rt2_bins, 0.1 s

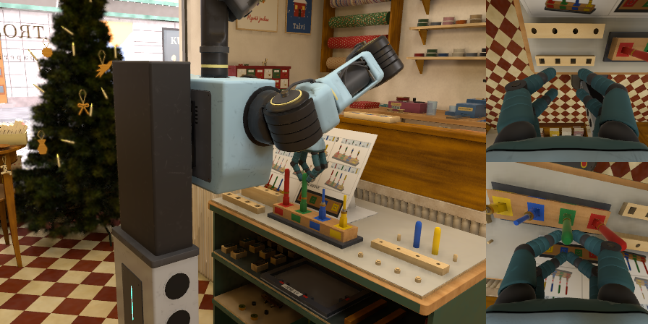R 418 45 156, 0 0 -100, -18 98 0, 9, tips 18 -12 130, 19 13 130, -19 5 127, -19 -6 127. L 371 282 195, 0 -1 -100, 0 -100 1, 30, tips 18 23 131, 19 -23 131, -19 -23 131, -19 23 131. Base. Camera -482 -801 481, 59 77 -23, 79 -61 1

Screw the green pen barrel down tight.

0 128 128 128 128 128 132 255 128 122 131 128 139 134 128 134 132 128 121 132 128 128 128 128 128 128 186 128 128 128 128 128 128 128 128 128 128 128 128 128 128 128
